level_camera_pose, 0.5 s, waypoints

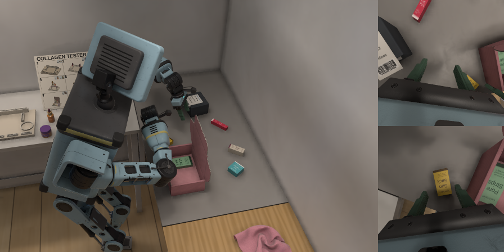R -76 1385 1361, 23 94 25, 72 0 -69, 67. L 43 1344 1490, 31 94 -10, -29 0 -96, 66. Base. Camera 1464, 3 69 72, 100 -5 0
R481846590523594525572500431067 L511836623531594490471500404066 B500500500

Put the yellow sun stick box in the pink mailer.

R484857592524594524571500430067
